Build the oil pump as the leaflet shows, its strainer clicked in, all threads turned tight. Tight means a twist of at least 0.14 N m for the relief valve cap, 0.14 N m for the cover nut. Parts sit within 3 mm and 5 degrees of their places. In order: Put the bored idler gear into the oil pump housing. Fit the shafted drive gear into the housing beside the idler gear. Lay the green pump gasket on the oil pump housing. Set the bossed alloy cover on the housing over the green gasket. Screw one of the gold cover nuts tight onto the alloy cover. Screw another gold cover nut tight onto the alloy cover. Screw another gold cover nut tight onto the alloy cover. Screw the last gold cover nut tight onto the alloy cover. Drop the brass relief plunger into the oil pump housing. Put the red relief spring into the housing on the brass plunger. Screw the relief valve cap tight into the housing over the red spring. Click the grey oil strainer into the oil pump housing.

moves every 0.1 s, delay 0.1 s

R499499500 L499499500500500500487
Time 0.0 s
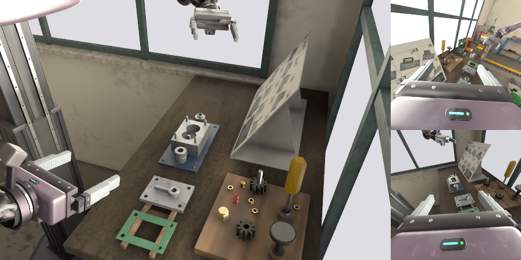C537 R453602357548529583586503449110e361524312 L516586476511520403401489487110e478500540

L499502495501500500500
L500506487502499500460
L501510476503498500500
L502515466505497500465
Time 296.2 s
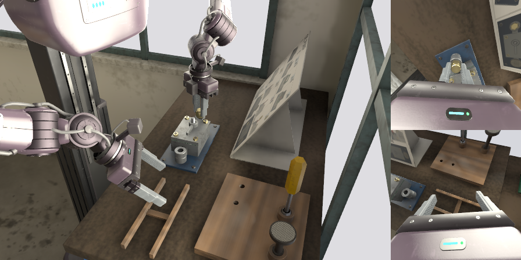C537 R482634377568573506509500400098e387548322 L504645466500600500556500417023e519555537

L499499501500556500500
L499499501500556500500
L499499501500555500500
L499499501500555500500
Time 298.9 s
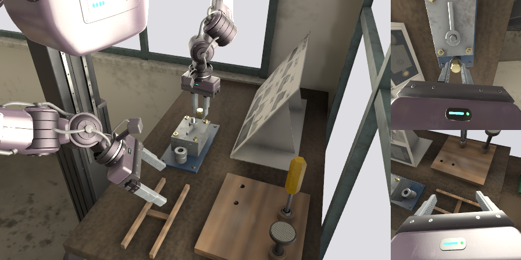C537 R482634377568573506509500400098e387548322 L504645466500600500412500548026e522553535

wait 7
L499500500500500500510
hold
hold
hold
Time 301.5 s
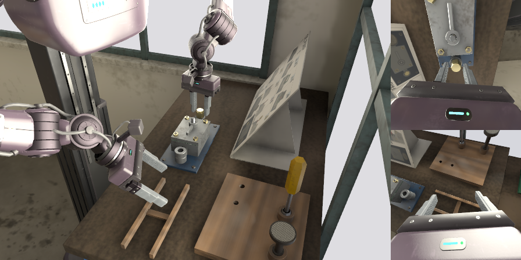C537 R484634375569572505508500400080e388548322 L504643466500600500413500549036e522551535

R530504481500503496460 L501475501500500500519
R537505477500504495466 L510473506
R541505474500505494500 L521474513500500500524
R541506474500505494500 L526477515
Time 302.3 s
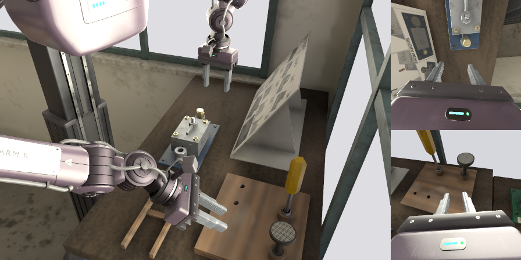C537 R518639355579561496495500400032e404557322 L517625473500600500413500549060e522529541

R533505481499504495500
R525505488
R517504494
R508503499
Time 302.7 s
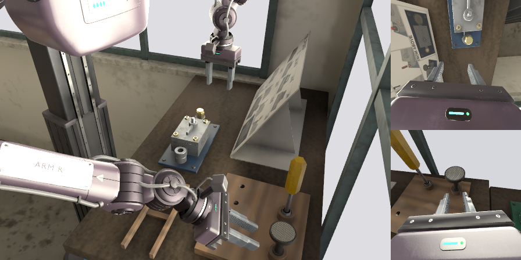C537 R532642347582556493491500400032e415562324 L519624474500600500413500549060e521527542

R502501500
hold
hold
hold
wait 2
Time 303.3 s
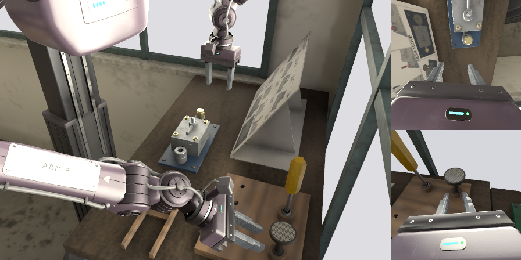C537 R533643347582556493491500400032e417563325 L519624474500600500413500549060e521527542

R498499499
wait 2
R500500500
R507502499
R513505499
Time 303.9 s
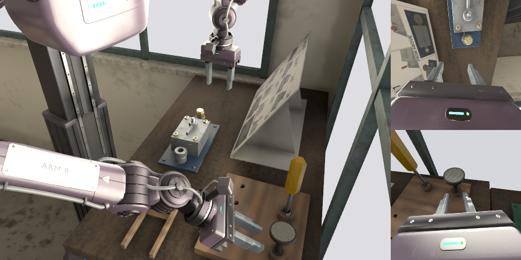C537 R534643347582556493491500400032e418563325 L519624474500600500413500549060e521527542

R516506499
R516506499
R514504499
R512504499
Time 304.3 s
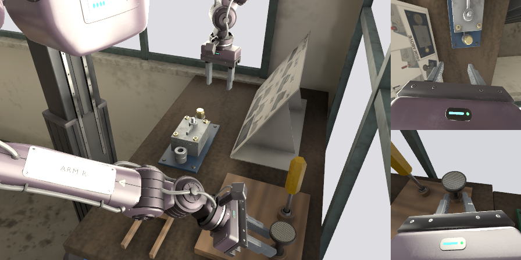C537 R540646346582556493491500400032e423565327 L519624474500600500413500549060e521527542

R510504499
R508503499
R505501500
hold
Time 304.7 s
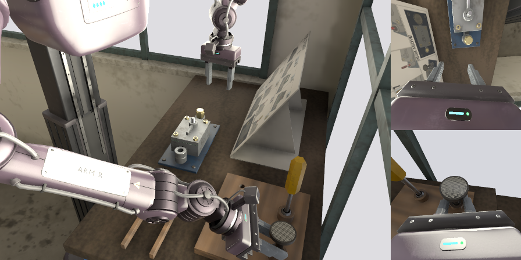C537 R546648346582556493491500400032e427567329 L519624474500600500413500549060e521527542

hold
R498499500500500499468
hold
hold
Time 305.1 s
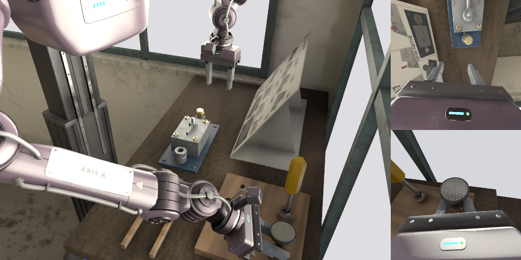C537 R546648346583556493491500400032e428567330 L519624474500600500413500549060e521527542

hold
hold
hold
hold
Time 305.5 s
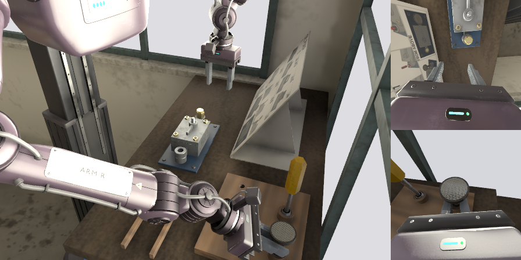C537 R546648346583556493491500400015e428567330 L519624474500600500413500549060e521527542

hold
R499492500
R499484500
R499476500
R497474503
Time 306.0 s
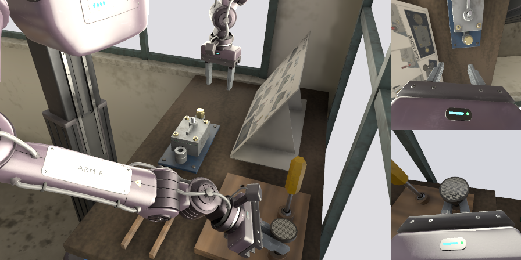C537 R546645346583556493491500400015e427566329 L519624474500600500413500549060e521527542

R489479515500496500500
R480486529500492500500
R474492538500490500500
R472497542500489500500
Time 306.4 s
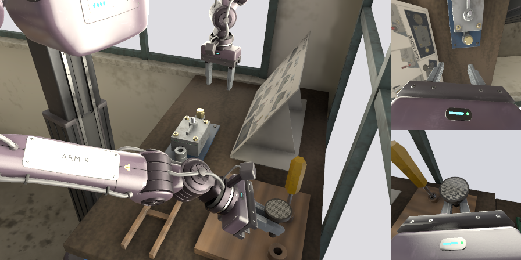C537 R542636352583556498497500400015e422562325 L519624474500600500413500549060e521526542

R471500543500489499500
R471501543501489499500e492499499
R471500544500489500500
R472499543500489500500
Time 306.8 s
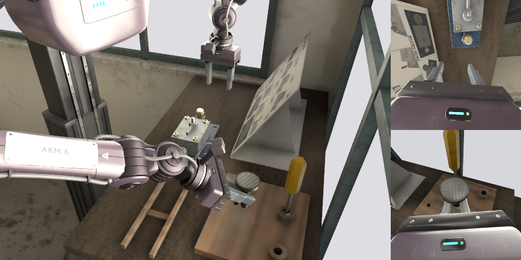C537 R529636372582556512514500401015e416561324 L519624474500600500413500549060e521527542

R471501543500489500500
R470500543500488500500
R470500543500488500500
R471500542500489500500
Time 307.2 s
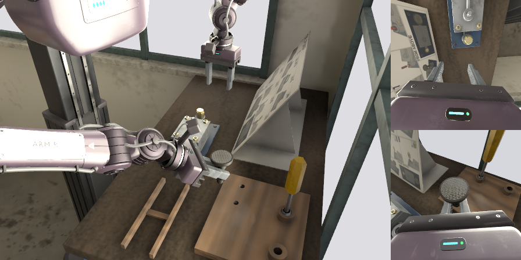C537 R516636391579556526531500405015e413562324 L519624474500600500413500549060e521527542

R471500543501489500500
R470500543501489500500e503506503
R470500543500489500500
R471500542500489499500
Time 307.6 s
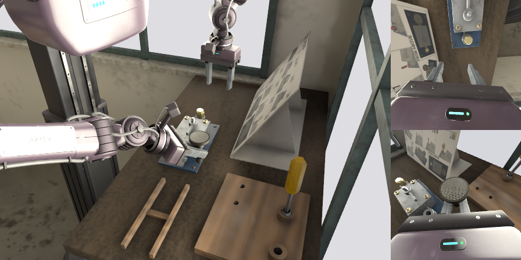C537 R502636412572556540549500413015e413566326 L519624474500600500413500549060e521527542

R475503535500490500500
R480506527500492500500
R488510515
R495512505
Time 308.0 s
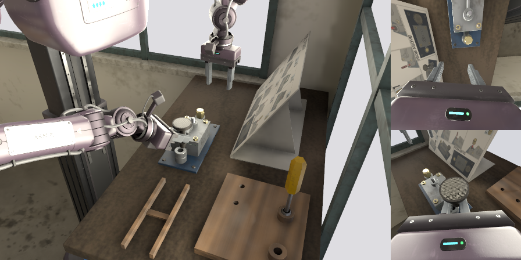C537 R493637426567556549559500420015e414569329 L519624474500600500413500549060e521527542

R498507501
R499502499
hold
hold
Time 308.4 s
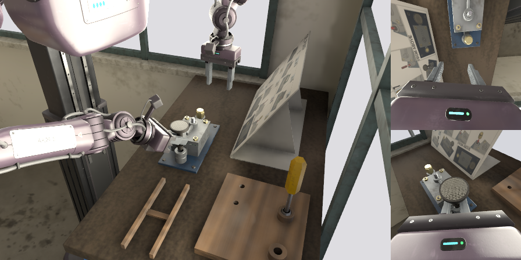C537 R492641427566556550560500420015e415571330 L519624474500600500413500549060e521527542

R499500500
R499502499
R499504499
R498505499
R498505500
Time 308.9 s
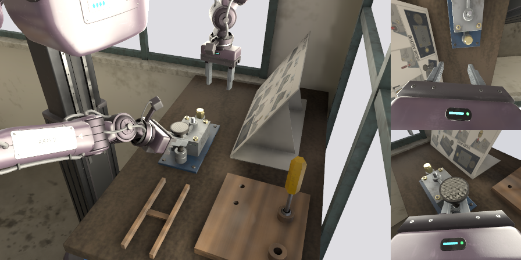C537 R492643427567556550560500420015e415572331 L519624474500600500413500549060e521527542

R499505500
R499505500
R499505500
R499505499
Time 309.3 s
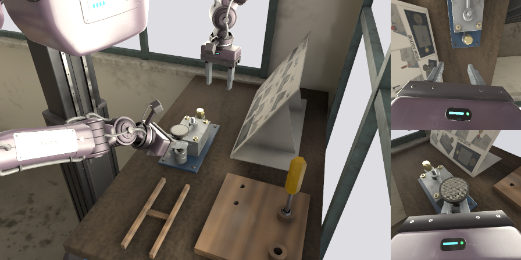C537 R492645427566556550560500420015e415573331 L519624474500600500413500549060e521527542

R499504499
R499505499
R499507499
R499509499
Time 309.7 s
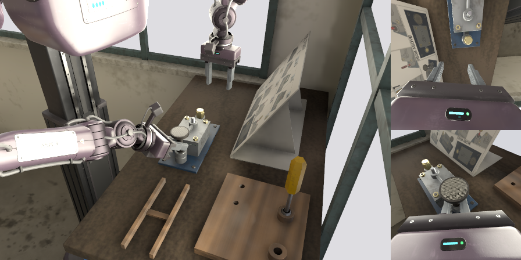C537 R492646427567555550560500420015e415573332 L519624474500600500413500549060e521527542

R499510499
hold
hold
R499506499
R499503499
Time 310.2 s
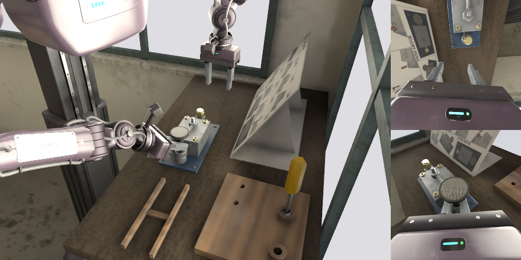C537 R492646427567555550560500420015e415573332 L518624474500600500413500549060e521527542

R499501499
R499499499
R499498499
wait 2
R499499500500500500500
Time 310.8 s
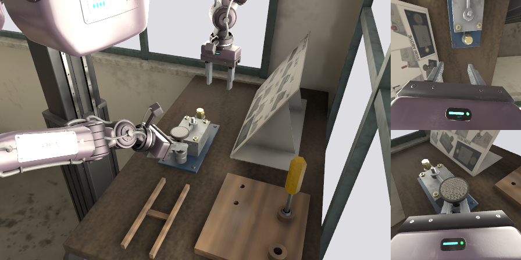C537 R492646427567555550560500420015e415573332 L519624474500600500413500549060e521527542

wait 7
R499499500500500500513
hold
hold
hold
hold
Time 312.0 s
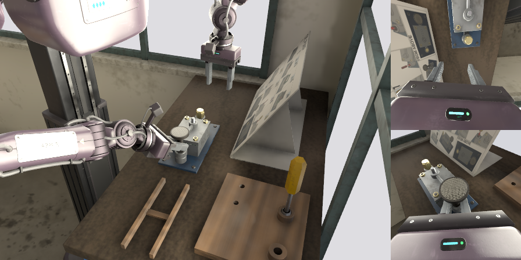C537 R492646427567555550560500420024e415573332 L519624474500600500413500549060e521527542

hold
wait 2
R492497494
R485493489
R478489484
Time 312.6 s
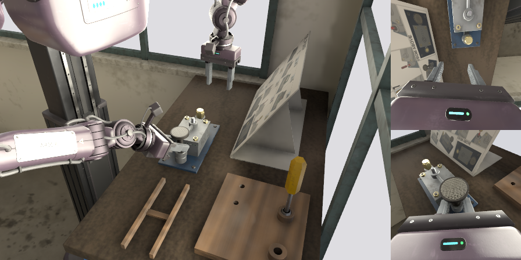C537 R491646426567555550560500420028e414572331 L519624474500600500413500549060e521527542

R473486481499500500517 L498499500
R473478482
R475470486500500500532
R481465491
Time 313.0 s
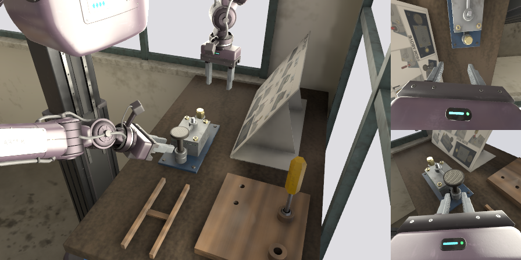C537 R479637418567556549560499420035e399560324 L519624474500600500413500549060e521527542

R488464495
R492473498
R494483499
R497491500
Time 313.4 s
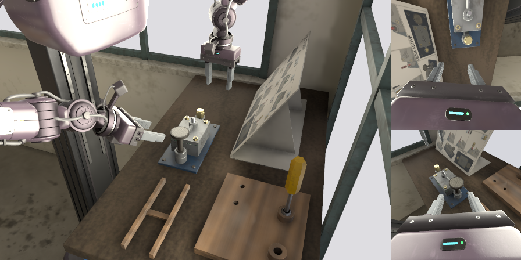C537 R474625415567556549560499420060e392553323 L519624474500600500413500549060e521527542

hold
R499499500
hold
hold
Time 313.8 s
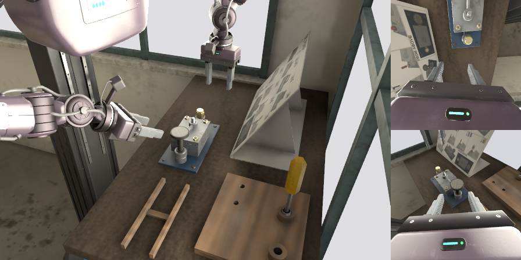C537 R474622415567556549560500420060e391552322 L519624474500600500413500549060e521527542

hold
hold
hold
hold
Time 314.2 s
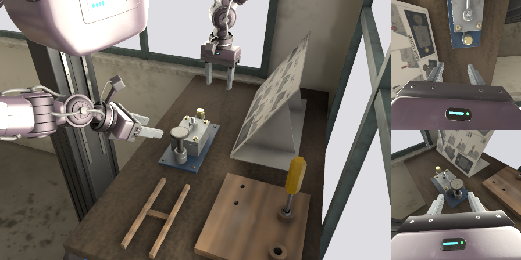C537 R474622415567556549560500420060e391552322 L519624474500600500413500549060e521527542

hold
hold
hold
hold
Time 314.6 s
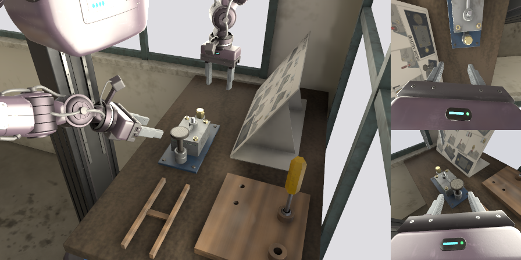C537 R474622415567556549560500420060e391552322 L519624474500600500413500549060e521527542

done
